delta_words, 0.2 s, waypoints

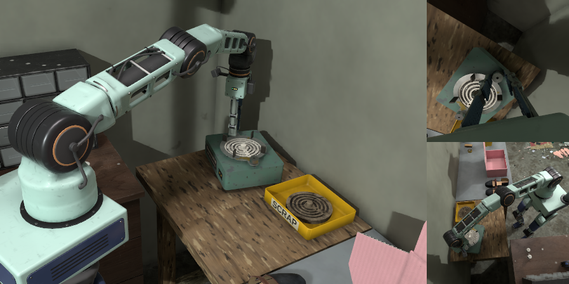R 101 681 1259, -1 100 0, 28 0 96, 35. Base. Camera 792, 2 51 86, 100 -5 0

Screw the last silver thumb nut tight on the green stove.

R right 0 ccw 29 B500500500
